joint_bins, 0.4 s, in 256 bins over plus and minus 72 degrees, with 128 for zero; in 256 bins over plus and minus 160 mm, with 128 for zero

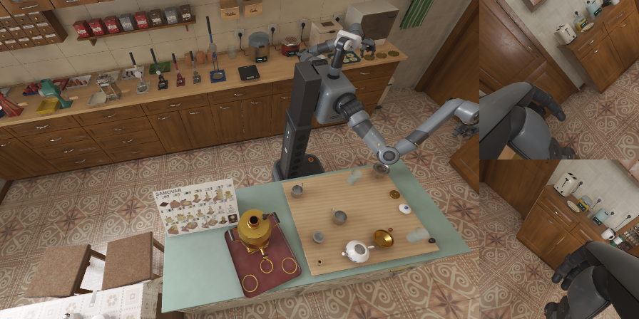R joints 23 59 14 108 58 -95 12, 563 -448 332, 4 -2 -100, 100 5 4, 28, tips 17 24 123, 26 69 125, 6 69 125, -13 40 66. L joints -5 74 29 131 74 -75 23, 501 369 346, 18 -3 -98, -97 17 -18, 24, tips 16 -19 124, 26 -74 125, 6 -44 75, -13 -40 67. Torso joints 612. Base. Camera -608 -1037 1238, 4 60 -80, 98 -17 -8

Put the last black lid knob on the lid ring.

105 124 143 133 115 132 135 90 128 126 128 128 131 128 128 130 128 128 128 128 128 128 128 128 128 128 128 65 128 128 128 128 128 128 128 128 128 128 128 128 128 128 128 128
